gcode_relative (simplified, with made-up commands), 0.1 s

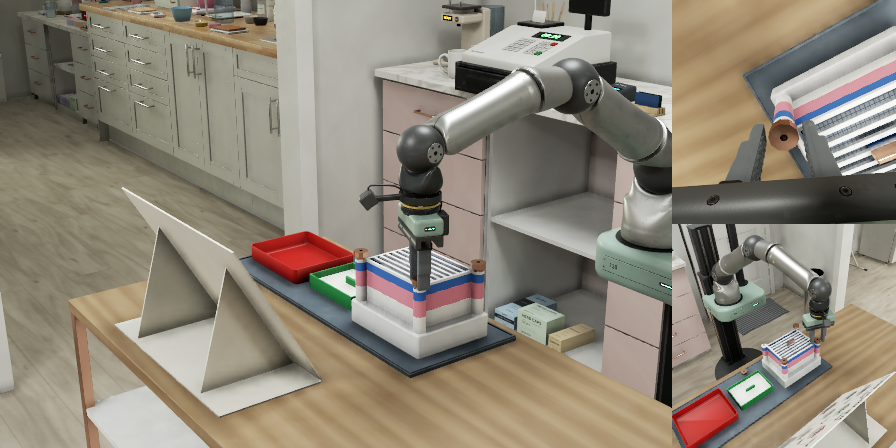R 715 50 152, 0 0 -100, -39 -92 0, 33. Base. Camera 1656 1225 771, -52 -79 -33, -83 56 -2

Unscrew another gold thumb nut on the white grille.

G91 G1 X-0.2 Y-0.1 Z0.4 A0.0 B0.0 C-12.4 S33.2
